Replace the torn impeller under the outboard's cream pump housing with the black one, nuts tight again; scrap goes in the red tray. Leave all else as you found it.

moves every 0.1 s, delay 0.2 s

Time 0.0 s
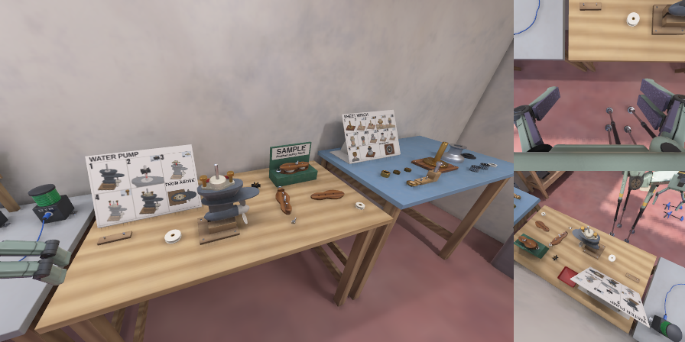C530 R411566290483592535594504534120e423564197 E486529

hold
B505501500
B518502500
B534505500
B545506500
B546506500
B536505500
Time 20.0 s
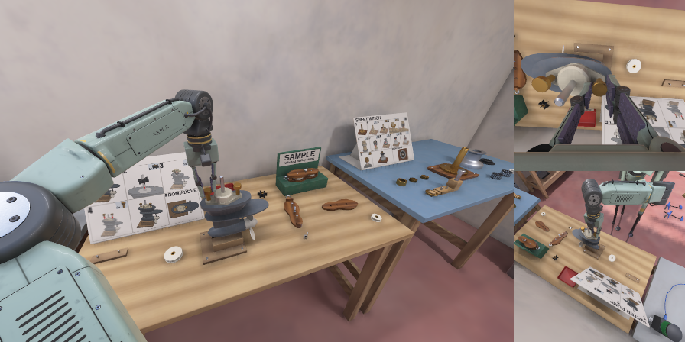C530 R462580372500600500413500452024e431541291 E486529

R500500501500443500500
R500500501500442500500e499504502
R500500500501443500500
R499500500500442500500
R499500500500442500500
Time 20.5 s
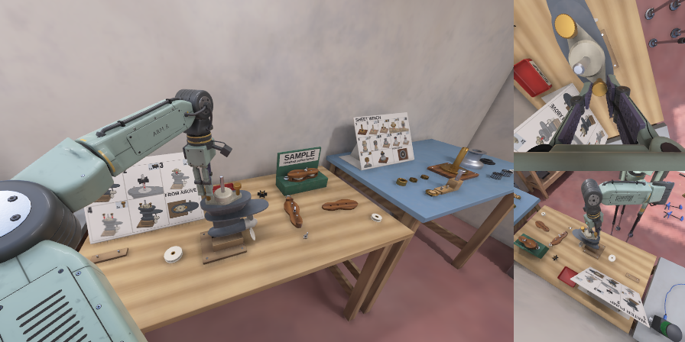C530 R462580372500600500498500400024e431541291 E486529

R500500500500446500500e506485494
R500500500500466500500
R500500500500487500500
hold
hold
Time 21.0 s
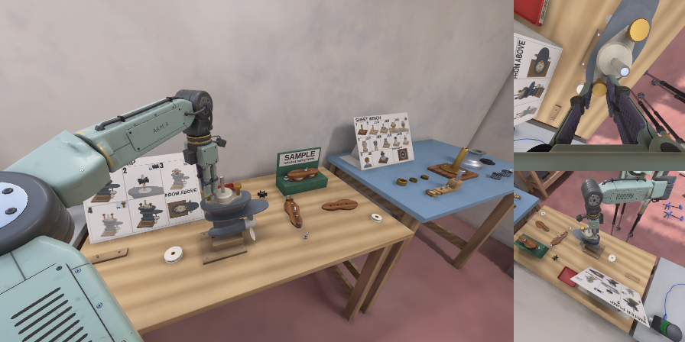C530 R462580373500600500578500438024e432536289 E486529

R500500500500508500515
R500500500500519500506
R500500500500535500500
R500500500500549501500e495512505
R500500500500555501500
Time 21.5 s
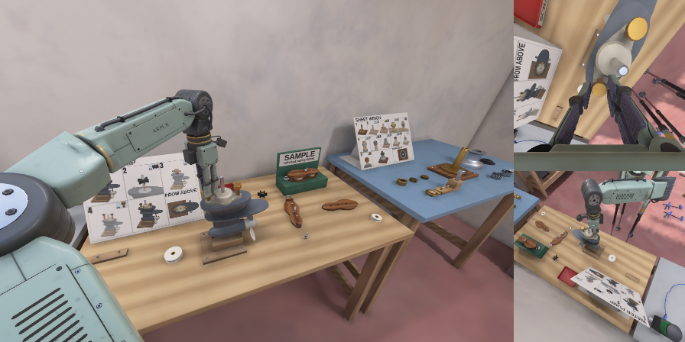C530 R462580373500600500572500430030e432537289 E486529

R501500500500558500500e496514505
R500501500500559500500
R500500500500557500500e497513506
R500500500500558500500
R500500500500558500500e498511506
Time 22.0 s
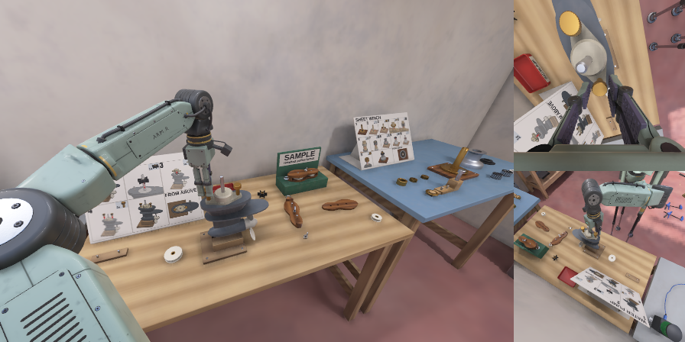C530 R462580372500600501483501401030e429544292 E486529

R500501500500558501500
R500500500500558501500e500507505
R500500500499557500500e501498500
R500499500499558500500e501498500
R500500500500557500500e500502501
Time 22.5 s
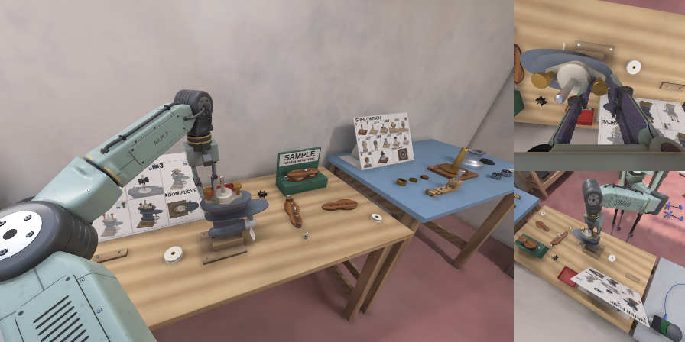C530 R462580372500600501406500465030e428551295 E486529

R500501500500557500500e500498499
R500500500500557500500e500499499
R500499500500558500500e500502501
R500500500500557500500e500499499
R500500500500558501500e500499499
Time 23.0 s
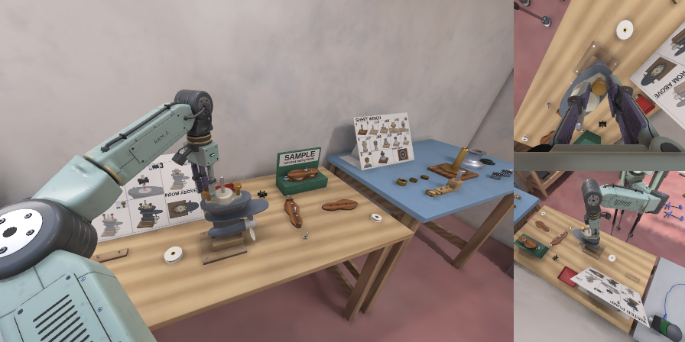C530 R462580372500600500423500564030e428550295 E486529

R500500500501558501500e499502500
R500500500500558500500e500499499
R500500500500557500500e500500500
R500500500500558500500e500502501
R500500500500558500500e500498499
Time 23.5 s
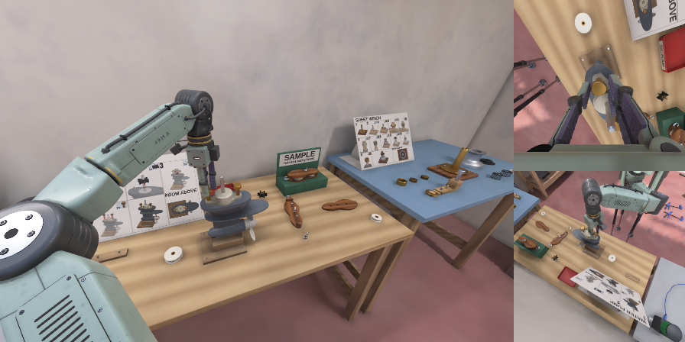C530 R462580372500600500516500599030e428550295 E486529

R500500500500554500500e500498500
R500500500500534500500
R500501500500513500500
R500500500
hold
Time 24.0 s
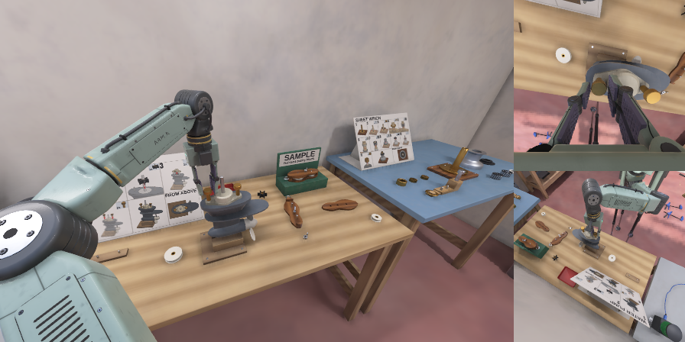C530 R462580372500600500588500547030e428551295 E486529

hold
hold
R500500500500492500470
R500501500500482500500
R499501500500465500500e502492497
R499500500500451500500
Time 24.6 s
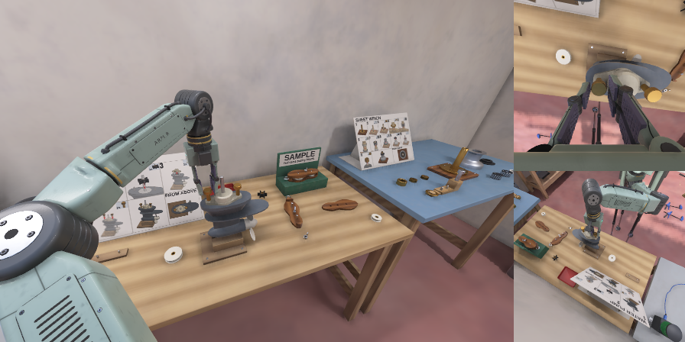C530 R462580372500600500587500549030e428551295 E486529

R500500500500445500500e503487495
R500500500500442500500
R500500500500441500500e504484494
R500500501500442500500
R500500501500442500500
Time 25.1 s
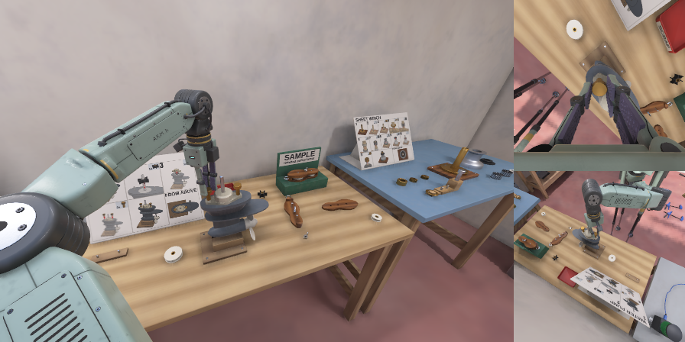C530 R462580372500600500522500598024e429546293 E486529

R500500501500442500500e502496499
R500500501500443500500
R500500501500442500500e500500501
R500500501500442500500
R500500501500443500500e500501501
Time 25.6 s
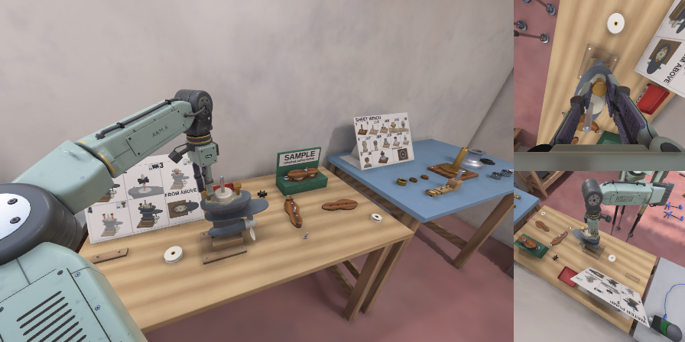C530 R462580372500600500427500568024e430541291 E486529

R500500501500441500500
R500500501500443500500e501499500
R500500501500443500500e499502501
R500500501500441500500
R500500501500442500500e500501501
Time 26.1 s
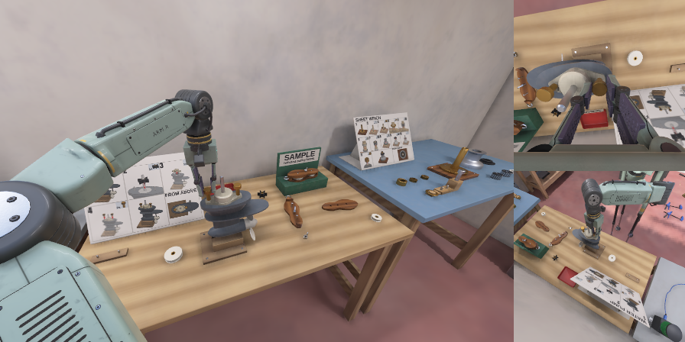C530 R462580372500600500404500471024e431540291 E486529

R499500500500443500500
R500500500500442500500e499504501
R500500500500442500500
R500500500500441500500e499502500
R500500500500442500500e500500500
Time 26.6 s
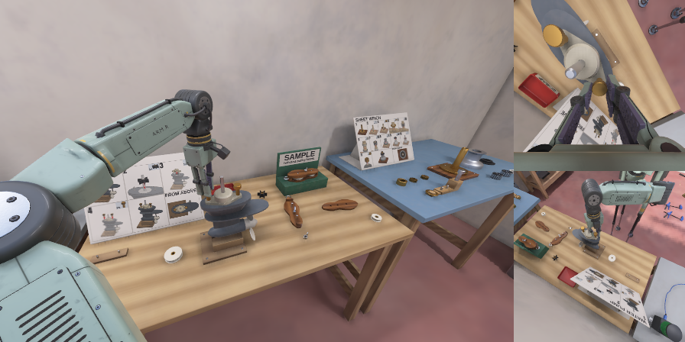C530 R462580372500600500477500403024e430541291 E486529

R500500500500443500500
R500500500500446500500
R500500500500465500500
hold
hold
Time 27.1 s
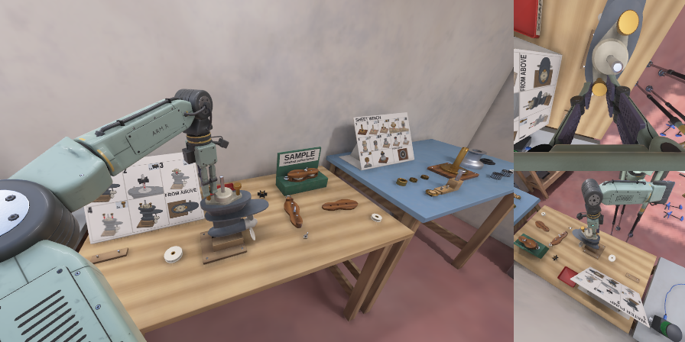C530 R462580372500600500571500430024e431539290 E486529

hold
R500500500500508500514
R500500500500518500506
R500500500500533500500e498506503
R500500500500546500500
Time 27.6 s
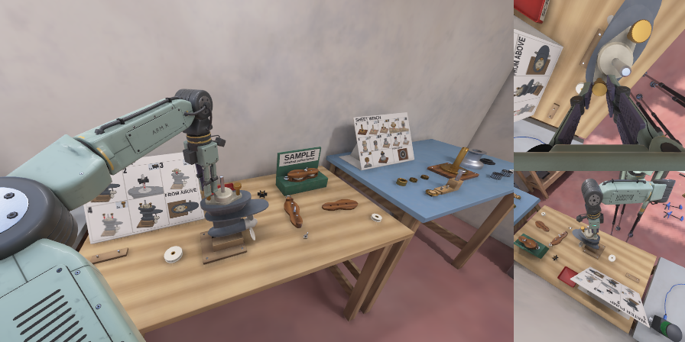C530 R462580372500600500577500436026e431539290 E486529

R500500500500553500500
R500500500500554500500e496513506
R500500500500554500500
R500500500500554500500e498510505
R500501500500554501500
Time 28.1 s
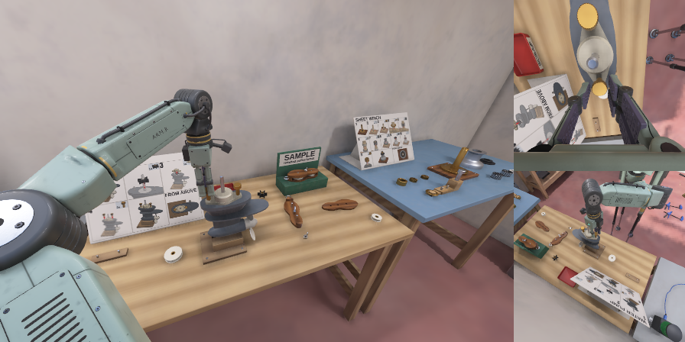C530 R462580372500600500518500402030e429545292 E486529

R500500500500554501500
R500500500500553500500e499510505
R500500501500554500500e500501501
R500500500500555500500e501496499
R500500500500554500500
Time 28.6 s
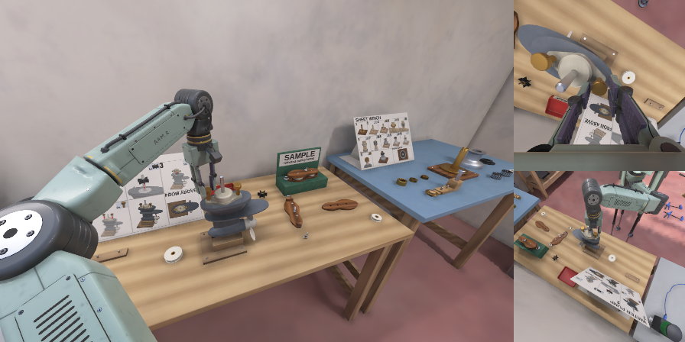C530 R462580372500600500429500429030e428551295 E486529

R500500500500554500500e500499500
R500500500500553500500e501495499
R500500499500553501500
R500500500500553500500e500504502
R500500501500555500500e501496499
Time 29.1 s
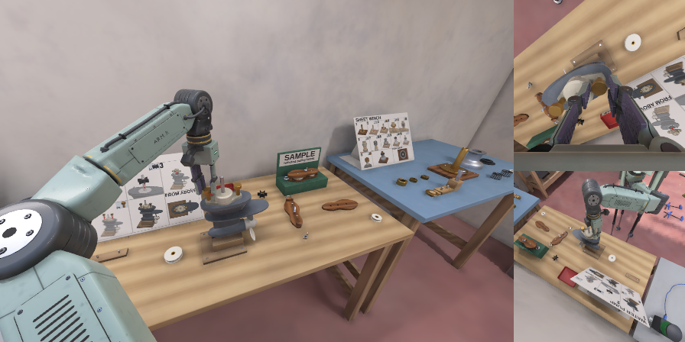C530 R462580372500600500405500530030e428550294 E486529

R500500500500554500500e501496500
R500500499500554501500e500501501
R500501500500554500500e500498499
R500500500500554500500
R500499500500553500500e500504502
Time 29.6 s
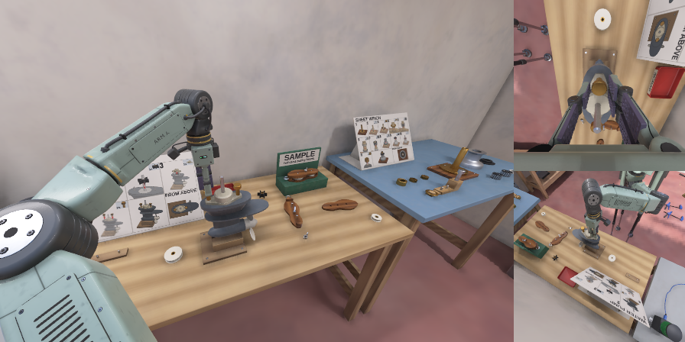C530 R462580372500600500471500596030e428550295 E486529

R500500500500553500500e501497500
R500500500500554500500e501495499
R500500500500554500500
R500501500500551500500e500498499
R500501500500532500500
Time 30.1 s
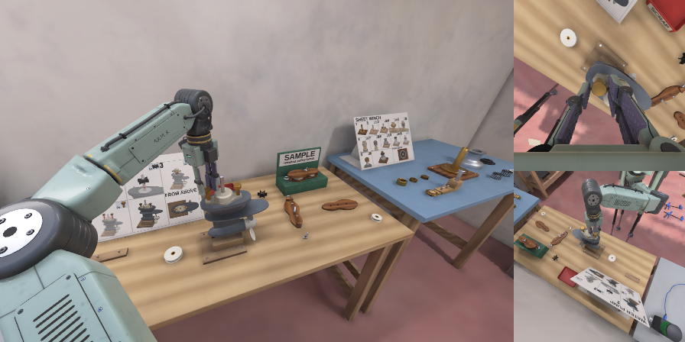C530 R462580372500600500563500578030e428550295 E486529

R500499499500512500500e501493497
hold
hold
R500500500500491500470
R500500500500481500500
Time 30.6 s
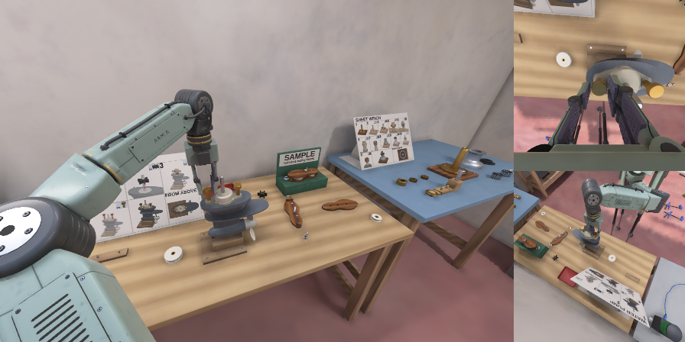C530 R462580372500600500592500539030e429549294 E486529

R499500501500466500500e501492496
R500500501500454500500
R500500501501447501500e503487494
R500500501501447500500
R500500501500447500500e504486494
